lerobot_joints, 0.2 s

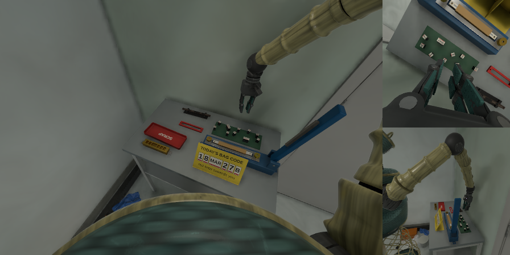R joints 136 22 10 101 -31 -50 25, 722 -314 187, -16 1 -99, 15 99 -1, 23. Torso joints 686. Base. Head -2 49. Camera 128 -3 731, 65 -3 -76, -4 -100 0
{"j1.pos": 135.9, "j2.pos": 22.2, "j3.pos": 9.9, "j4.pos": 100.6, "j5.pos": -30.8, "j6.pos": -50.0, "j7.pos": 25.3, "grip.pos": 20, "t1.pos": 686.5, "forward.pos": 0.0, "left.pos": 0.0, "turn_left.pos": 0.0, "pan.pos": -2.3, "tilt.pos": 49.3}

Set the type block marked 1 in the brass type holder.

{"j1.pos": 134.2, "j2.pos": 22.6, "j3.pos": 10.5, "j4.pos": 100.3, "j5.pos": -34.4, "j6.pos": -51.8, "j7.pos": 19.0, "grip.pos": 20, "t1.pos": 685.8, "forward.pos": 0.0, "left.pos": 0.0, "turn_left.pos": 0.0, "pan.pos": -2.2, "tilt.pos": 49.3}
